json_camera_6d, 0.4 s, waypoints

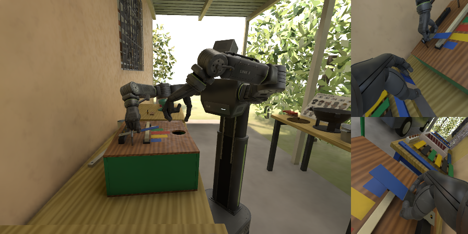R -163 67 762, 14 94 32, 15 30 -94, 15, tips 14 19 91, 14 57 91, 5 37 56, -8 35 50, -18 34 46. L 8 4 561, -2 97 26, 99 5 -14, 41, tips 13 -12 104, 20 -66 105, 6 -65 105, -8 -34 55, -18 -32 50. Base. Camera 1318, 2 -97 -25
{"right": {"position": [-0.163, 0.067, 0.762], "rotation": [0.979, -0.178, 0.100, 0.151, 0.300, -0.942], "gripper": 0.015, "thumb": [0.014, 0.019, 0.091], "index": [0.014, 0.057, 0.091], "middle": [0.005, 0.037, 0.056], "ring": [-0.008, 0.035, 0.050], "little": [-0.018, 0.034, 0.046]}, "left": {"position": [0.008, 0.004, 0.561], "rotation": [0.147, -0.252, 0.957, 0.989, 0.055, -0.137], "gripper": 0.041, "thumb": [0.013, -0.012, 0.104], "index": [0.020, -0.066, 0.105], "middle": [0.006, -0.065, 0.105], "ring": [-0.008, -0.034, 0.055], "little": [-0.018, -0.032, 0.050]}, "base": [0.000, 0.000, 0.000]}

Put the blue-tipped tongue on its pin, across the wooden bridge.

{"right": {"position": [-0.161, 0.075, 0.765], "rotation": [0.987, -0.111, 0.118, 0.147, 0.303, -0.942], "gripper": 0.000, "thumb": [0.014, 0.023, 0.089], "index": [0.015, 0.051, 0.089], "middle": [0.005, 0.037, 0.056], "ring": [-0.008, 0.034, 0.051], "little": [-0.018, 0.034, 0.046]}, "left": {"position": [0.008, 0.003, 0.561], "rotation": [0.146, -0.251, 0.957, 0.989, 0.054, -0.137], "gripper": 0.041, "thumb": [0.013, -0.012, 0.105], "index": [0.020, -0.066, 0.105], "middle": [0.005, -0.066, 0.106], "ring": [-0.008, -0.034, 0.055], "little": [-0.018, -0.032, 0.050]}, "base": [0.000, 0.000, 0.000]}
